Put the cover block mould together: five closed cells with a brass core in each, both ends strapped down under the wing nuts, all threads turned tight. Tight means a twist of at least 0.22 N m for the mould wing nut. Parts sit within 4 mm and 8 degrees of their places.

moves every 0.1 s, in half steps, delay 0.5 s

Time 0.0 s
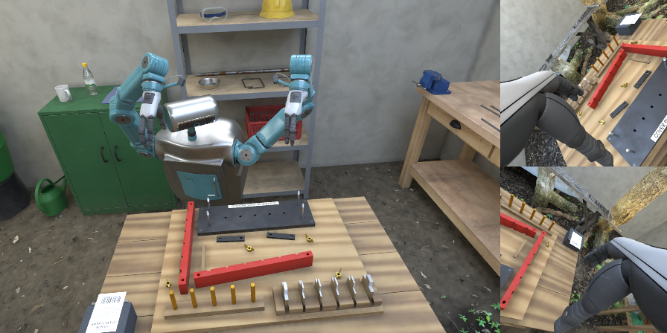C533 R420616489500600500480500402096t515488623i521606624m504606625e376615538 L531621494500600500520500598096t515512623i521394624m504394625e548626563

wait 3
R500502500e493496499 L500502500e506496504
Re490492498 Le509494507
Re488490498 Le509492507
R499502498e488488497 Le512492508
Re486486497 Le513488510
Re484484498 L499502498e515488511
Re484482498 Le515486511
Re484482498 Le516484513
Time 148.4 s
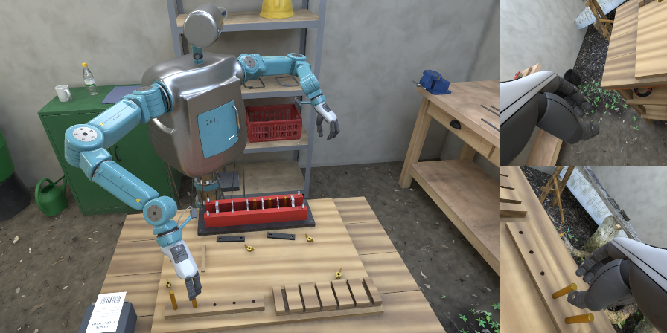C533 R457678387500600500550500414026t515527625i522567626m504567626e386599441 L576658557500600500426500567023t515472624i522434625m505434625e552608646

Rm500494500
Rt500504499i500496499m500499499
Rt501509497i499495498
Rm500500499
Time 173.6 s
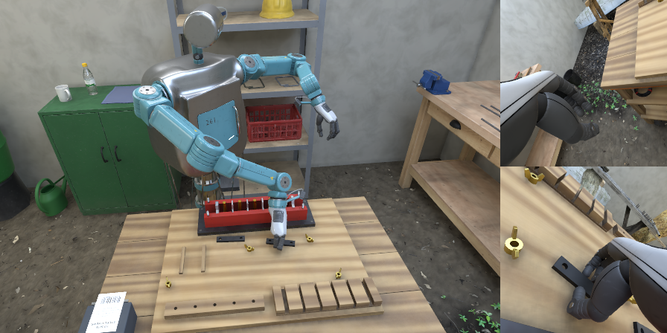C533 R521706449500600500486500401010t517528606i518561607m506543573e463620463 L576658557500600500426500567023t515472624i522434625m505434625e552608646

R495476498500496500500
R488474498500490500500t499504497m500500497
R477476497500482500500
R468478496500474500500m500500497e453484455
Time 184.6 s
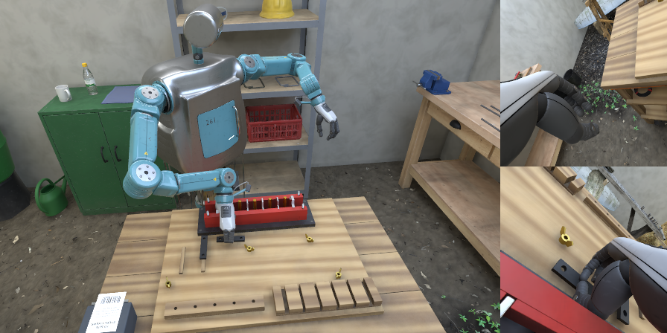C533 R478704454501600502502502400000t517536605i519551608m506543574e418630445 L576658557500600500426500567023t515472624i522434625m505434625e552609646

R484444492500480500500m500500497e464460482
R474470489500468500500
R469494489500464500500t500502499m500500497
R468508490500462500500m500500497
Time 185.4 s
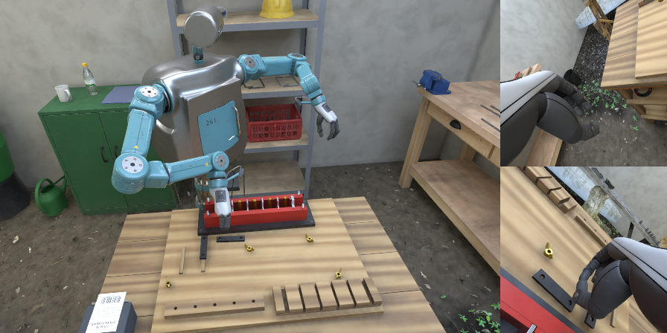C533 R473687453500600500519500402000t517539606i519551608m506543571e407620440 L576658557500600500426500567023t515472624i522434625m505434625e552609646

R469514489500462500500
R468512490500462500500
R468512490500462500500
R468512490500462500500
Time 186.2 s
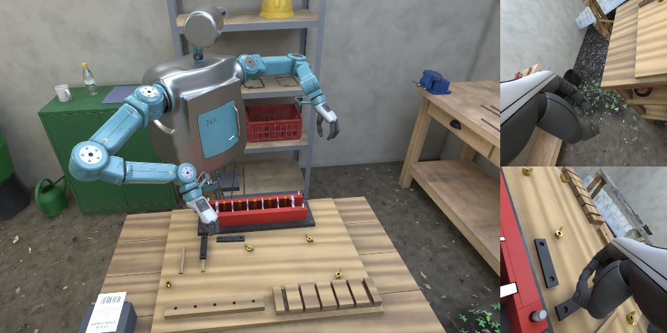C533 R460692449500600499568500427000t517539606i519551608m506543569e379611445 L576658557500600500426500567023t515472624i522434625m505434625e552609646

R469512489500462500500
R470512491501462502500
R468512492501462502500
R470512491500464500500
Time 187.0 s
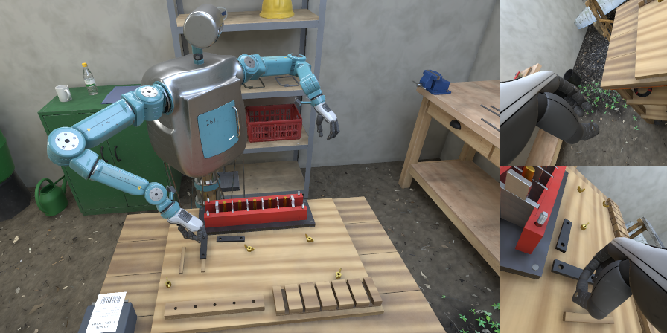C533 R447697445500600500596500471000t517539606i519551608m506543569e366605452 L576658557500600500426500567023t515472624i522434625m505434625e552609646

R486508497500480500500t500501499
R492510497500488500500
R497508499500494500500
R498504501
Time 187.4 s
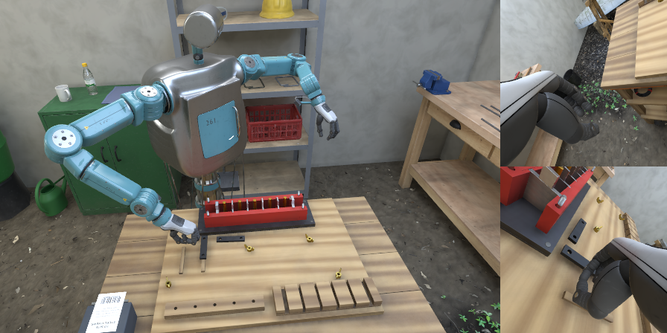C533 R441699443500600500600500497000t517539606i519551608m506543569e364604453 L576658557500600500426500567023t515472624i522434625m505434625e552609646

hold
hold
R505492502500504500500
R510484502500512500500t500498501i500503500m500500501
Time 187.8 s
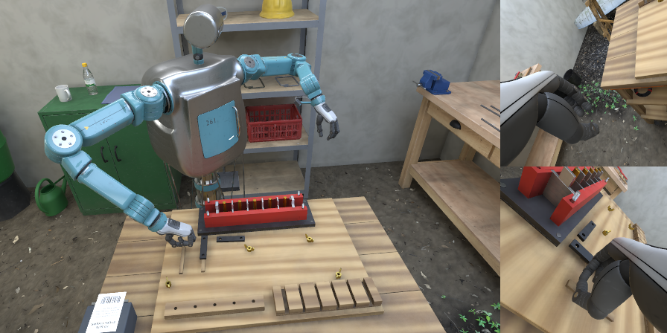C533 R439701442500600500600500508000t518539606i519551608m506543569e364604453 L576658557500600500426500567023t515472624i522434625m505434625e552609646

R515482505500520500500t499488502i498515501m500500502
R521486509500526500500t498480501i497521500
R525488509500530500500i497519500m500500502
R527488508502532499500t499489500i498513499m500500504
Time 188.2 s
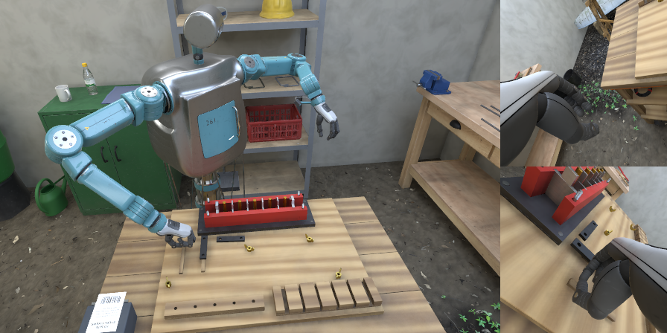C533 R438701442500600500600500509000t517539606i519551608m506543569e364604453 L576658557500600500426500567023t515472624i522434625m505434625e552609646

R527486508502534499500t499495499
R530486509500536500500
R532484508498538501500t501499499
R534484508499538498500
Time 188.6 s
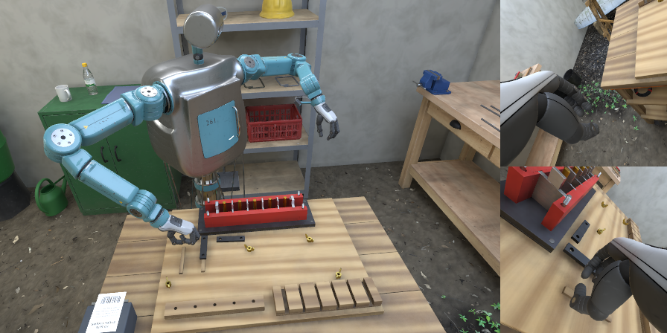C533 R441698443500600500600500496010t517529608i518564608m507543570e364604454 L576658557500600500426500567023t515472624i522434625m505434625e552609646

R532484508499538498500e529506481
R532486508500538500500
R532484508500538500500
R531486511500538500500
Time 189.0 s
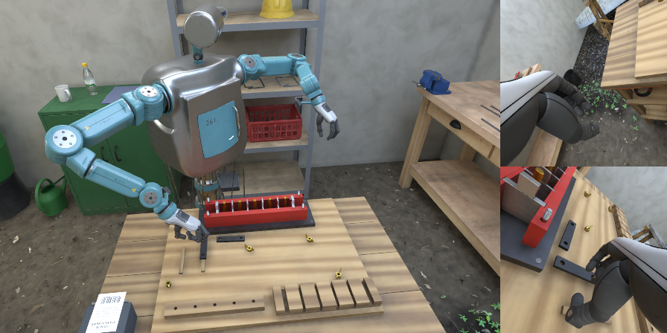C533 R447695445499600500596501473027t515518607i516576607m507543574e365604452 L576658557500600500426500567023t515472624i522434625m505434625e552609646

R531484511499538498500
R530486509499538498500
R530486509500538500500e560514477
R532488510501538502500
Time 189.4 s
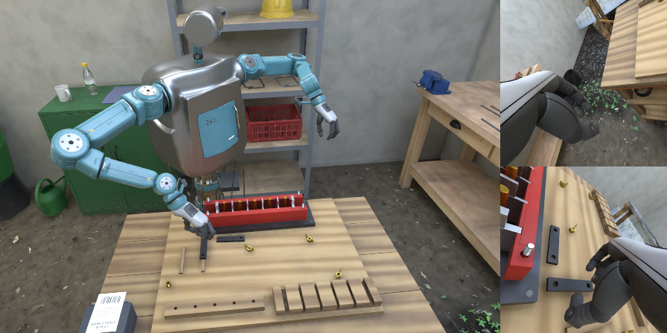C533 R454692447500600500585500447028t516517606i516577607m506543574e371606448 L576658557500600500426500567023t515472624i522434625m505434625e552608646

R532488510501536502500
R531492511500536500500
R530494509500538500500
R530498509500538500500
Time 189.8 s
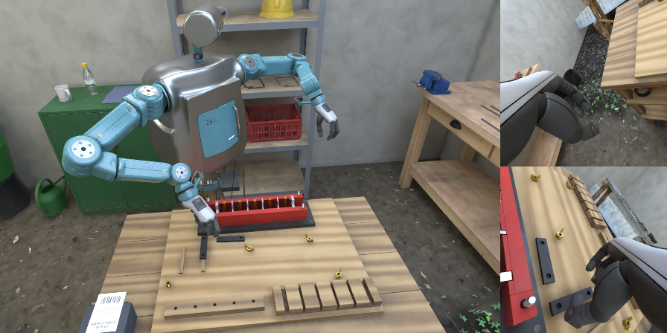C533 R461688449501600500564499423028t516517606i516577607m506543574e384610443 L576658557500600500426500567023t515472624i522434625m505434625e552609646

R532500508500536500500
R530500509500536500500e571518503
R528508510500534500500e568518506
R525526509498528501500
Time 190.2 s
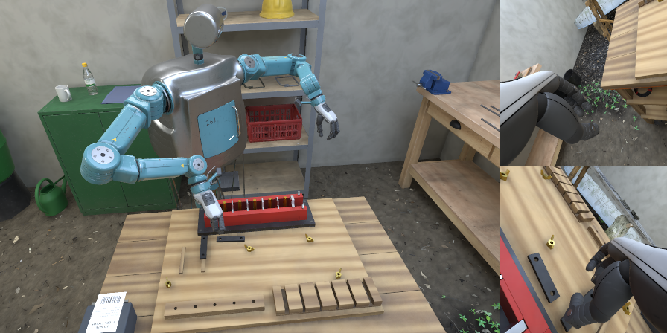C533 R468686451500600500541500409028t516517606i516577607m506543574e399615440 L576658557500600500426500567023t515472624i522434625m505434625e552609646

R518546506498520501500
R508558503500510500500
R500560500
R498558505
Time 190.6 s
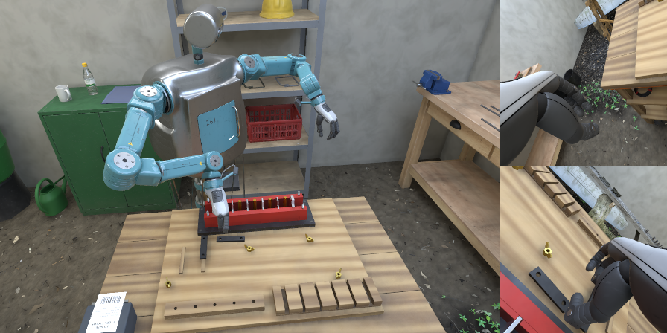C533 R474686453501600500518500402028t516517606i516577607m506543574e410618440 L576658557500600500426500567023t515472624i522434625m505434625e552609646

R500536504t500496500
R500518504
Rt499495500
hold
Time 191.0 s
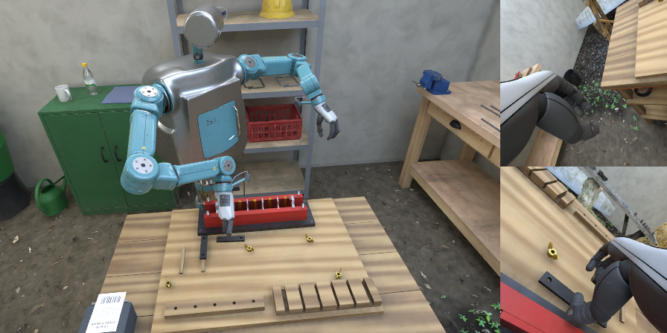C533 R478695454500600500502500400025t516520606i516577607m506543574e418626442 L576658556500600500426500567023t515472624i522434625m505434625e552609646

Rt499495500
R499504507t500501500i501496500
R498514510t500503500i500495500
R496522510e506506504
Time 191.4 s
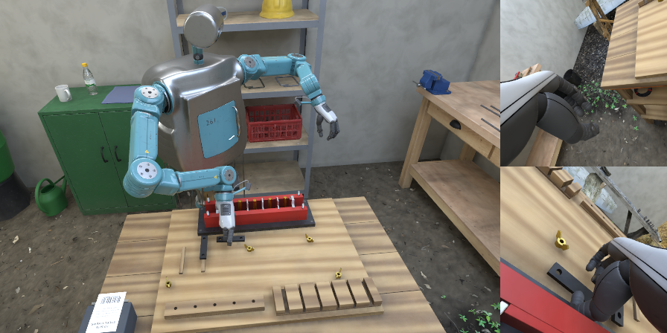C533 R478702453500600500502500400025t517520606i516577607m506543574e419628443 L576658556500600500426500567023t515472624i522434625m505434625e552609646

R495526509t501501500i501495500
R495532504t501500501i501495500
Ri500495500
Rt502502502i500495500
Ri501495500
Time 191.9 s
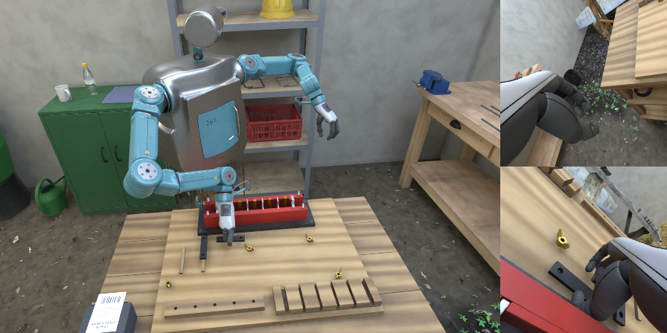C533 R478703454501600500502500400021t516523606i517573607m506543574e419628444 L576658557500600500426500567023t515472624i522434625m505434625e552608646

R493528505t502502503i501495500
Rt502502503i501495500
Rt502502503i500495500
R493528505t502502503i500495500
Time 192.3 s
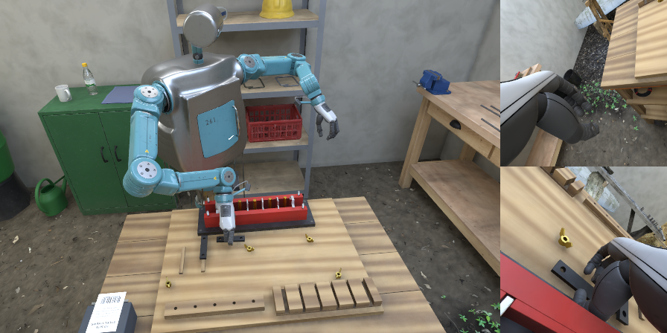C533 R478703454502600503503502400017t515524604i517567608m507543574e418628443 L576658557500600500426500567023t515472624i522434625m505434625e552609646

Rt502503502i500495500
Rt502503502i501495500
R493526505t502503502i501495500
R493522505493500503500t501503503i500495500
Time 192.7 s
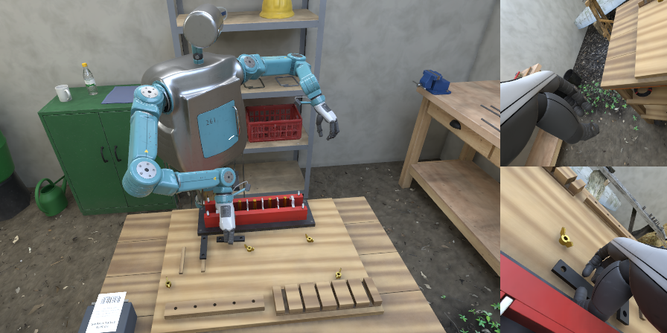C533 R478704454502600503503503400010t516528604i518561608m507543574e418628443 L576658557500600500426500567023t515472624i522434625m505434625e552609646

R493514505t501503503i500496500
R493508505t501503502i500498500
R495496504t500503501
R495478504t500504500
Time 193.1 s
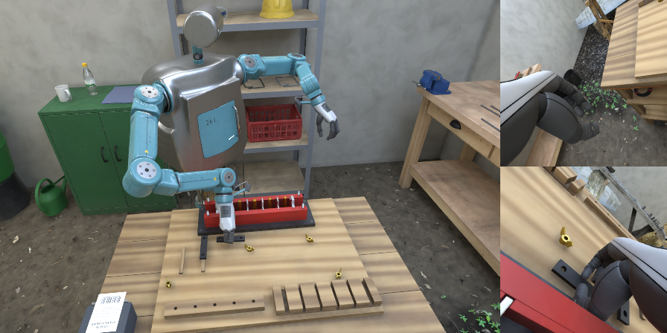C533 R478704454502600503503503400001t517533604i519555608m507543574e419628444 L576658557500600500426500567023t515472624i522434625m505434625e552609646

R497456503t499504500
R499432503t500500499i500498499e497468488
R495426498498494501500t500501498i500497498m500500498e489460485
R486438493498482501500i501497498m500500497
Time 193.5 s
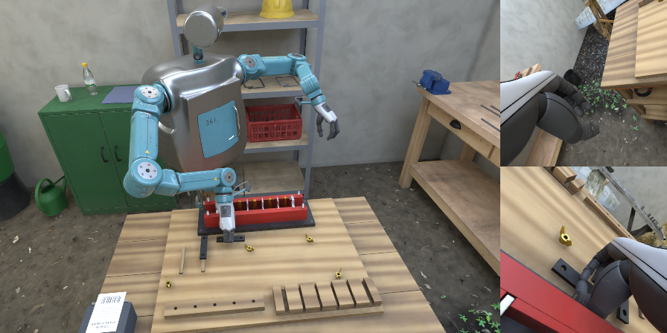C533 R478704455500600502502502400000t518537606i519551608m507543574e419628444 L576658557500600500426500567023t515472624i522434625m505434625e552609646

R476462490500470500500t500502499m500500497
R470488491500464500500m500500497
R468506490500462500500i500498499m500500497
R469512489500462500500
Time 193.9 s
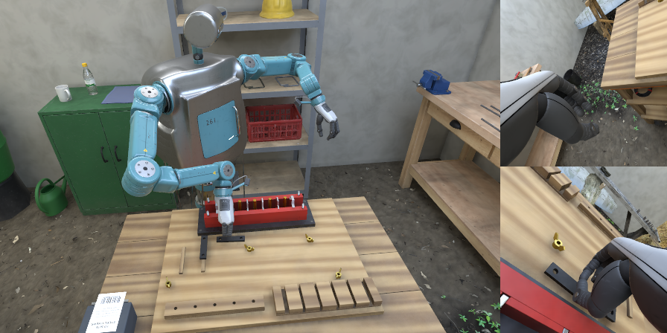C533 R477693455500600500503500400000t517539607i519552608m507543574e417623441 L576658557500600500426500567023t515472624i522434625m505434625e552608646

R469512487500462500500
R469512489500462500500
R468514490500462500500
R468514490500462500500
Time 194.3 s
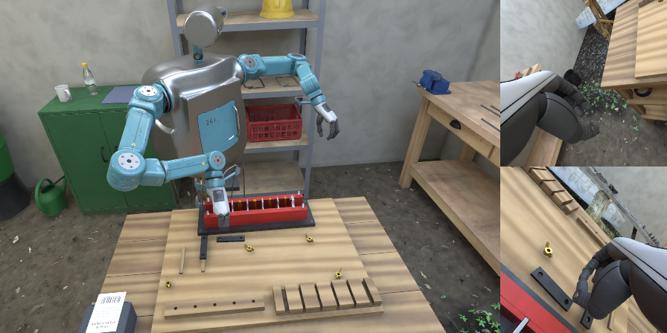C533 R473687453500600500521500402000t517539606i520551608m507543571e409618440 L576658557500600500426500567023t515472624i522434625m505434625e552608646

R468512490500462500500
R469512489500464500500
R469512489500464500500
R469512489502462499500
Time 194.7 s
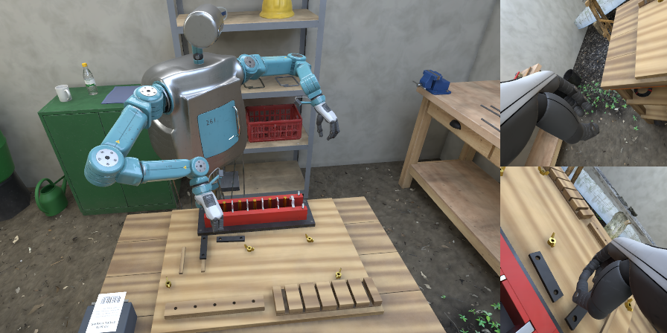C533 R465689451500600500551500414000t517539606i519551608m507544569e390613441 L576658557500600500426500567023t515472624i522434625m505434625e552608646

R468514490502462499500
R469512489500462500500
R469512489500462500500
R470512491500462500500
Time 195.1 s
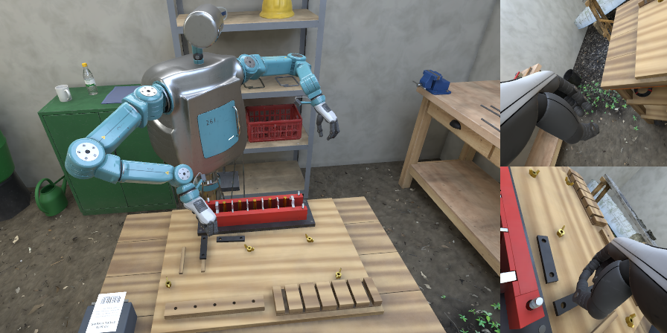C533 R459692449500600499572499431000t517539606i519551608m507544569e378609445 L576658557500600500426500567023t515472624i522434625m505434625e552608646

R468514492501462502500
R468514492501462502500
R470512491500464500500
R475510491500468500500i500499499
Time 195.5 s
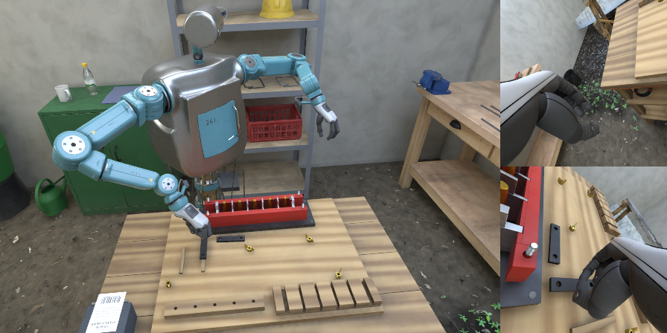C533 R453694447500600500587500451000t517539606i519551608m507544569e371606449 L576658557500600500426500567023t515472624i522434625m505434625e552608646

R477508492500470500500
R478508494500472500500t500501499
R480508493500474500500
R483510496500478500500
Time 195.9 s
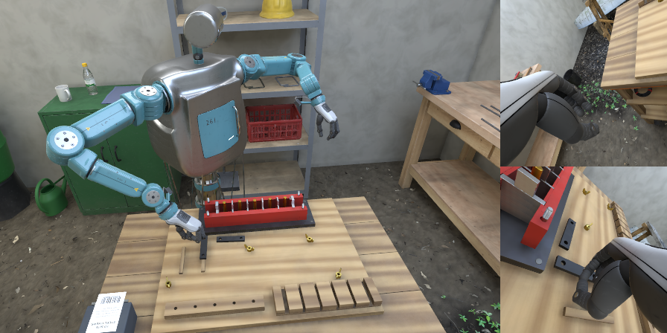C533 R446697445499600500597501476000t517539606i519551608m507544569e366604452 L576658557500600500426500567023t515472624i522434625m505434625e552608646

R490510498500484500500
R496508500
hold
R500502500
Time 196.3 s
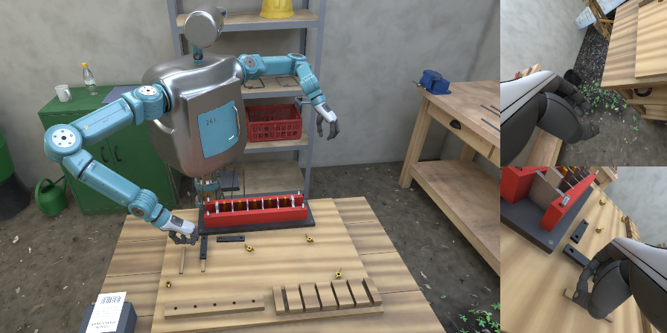C533 R440699443500600500600500500000t517539606i519551607m507544569e364604453 L576658557500600500426500567023t515472624i522434625m505434625e552608646

hold
hold
R503494501500504500500t500499500i500502500
R506486504500508500500t499491502i498512501m500500502
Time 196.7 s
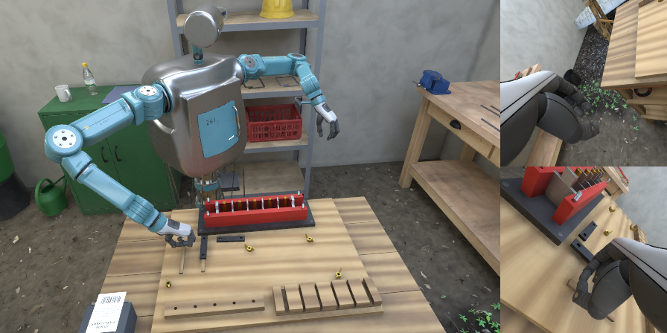C533 R438701442500600500600500509000t517539606i519551607m507544569e365604453 L576658557500600500426500567023t515472624i522434625m505434625e552608646

R513484505500516500500t499483502i497521501
R519486505500524500500t498481501i498519500
R525488507500528500500t499487499i498514499m499500504
R525488509502532499500t499493499
R528488510502534499500
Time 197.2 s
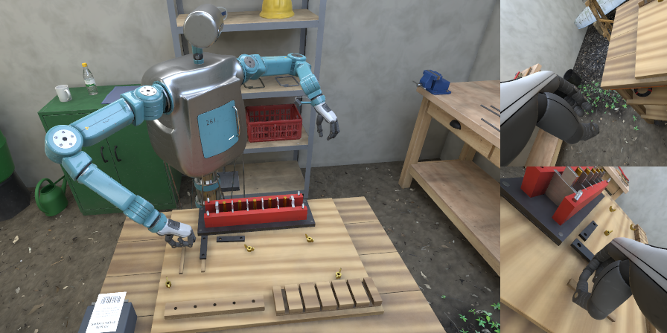C533 R439701442500600500600500508000t517539606i519551607m507544569e365604453 L576658556500600500426500567023t515472624i522434625m505434625e552609646

R530486509500536500500t501499500m500500501
R532484508500536500500
R532484508499538498500
R532484508499538498500
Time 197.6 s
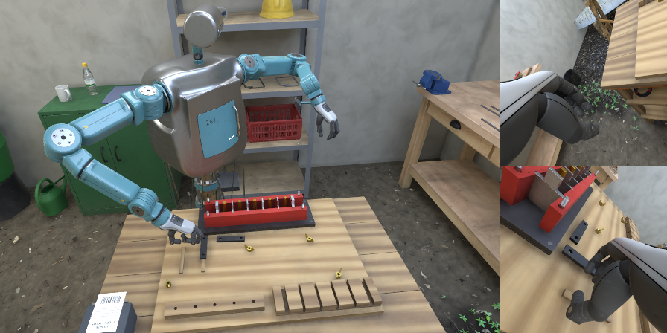C533 R443697444500600500600500490024t516519607i516574608m506543572e364604453 L576658557500600500426500567023t515472624i522434625m505434625e552609646

R532484508499538498500
R532484508500538500500
R532484510500538500500e546512476
R532484510500538500500e552510474
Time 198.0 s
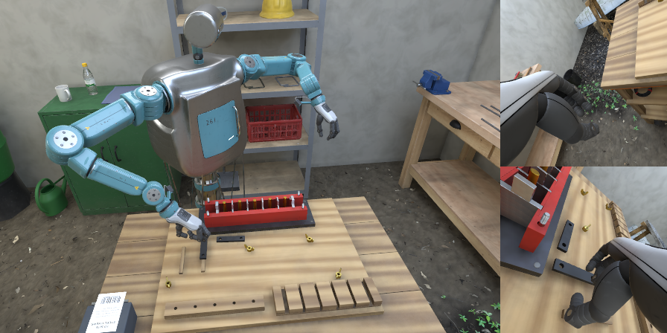C533 R449694446500600500594501465027t516518607i516576607m506543574e367605451 L576658557500600500426500567023t515472624i522434625m505434625e552609646

R532486508500538500500
R530486509500538500500
R531488511500536500500
R531488511500536500500
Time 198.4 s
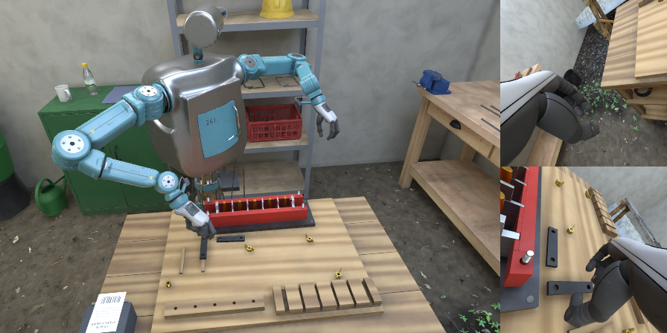C533 R455691447500600500583500444027t517518607i516576607m506543574e372607448 L576658557500600500426500567023t515472624i522434625m505434625e552609646

R530490509500538500500
R532494508500538500500
R532498508500536500500
R531498511500536500500e575516497
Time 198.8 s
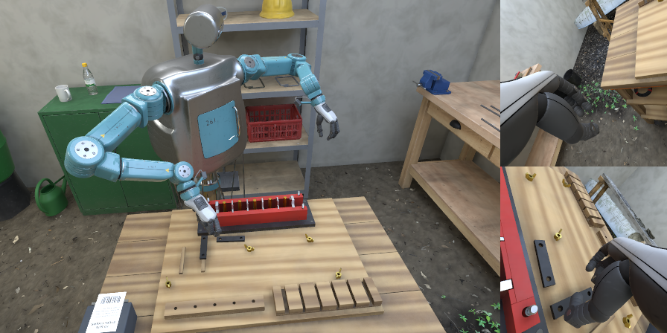C533 R462688449500600500564500423027t517518607i516576607m506543574e383610443 L576658557500600500426500567023t515472624i522434625m505434625e552609646

R531498511500538500500e580508499
R532502508498536501500e575510503
R527520508498530501500
R520540507500524500500
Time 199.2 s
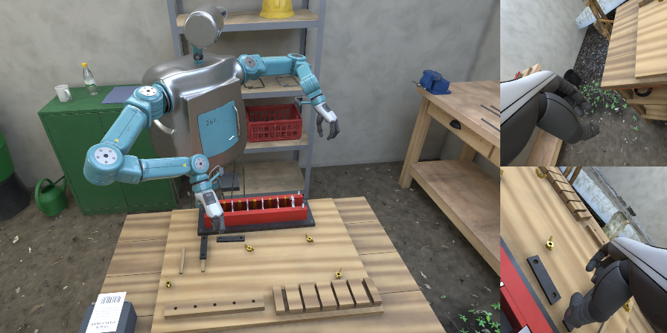C533 R469686451501600500537500407027t517518607i516576607m506543574e401615440 L576658557500600500426500567023t515472624i522434625m505434625e552609646

R510556504500514500500
R503560501
R498560505t500498500
R500544504500498500500t499496500e509518507
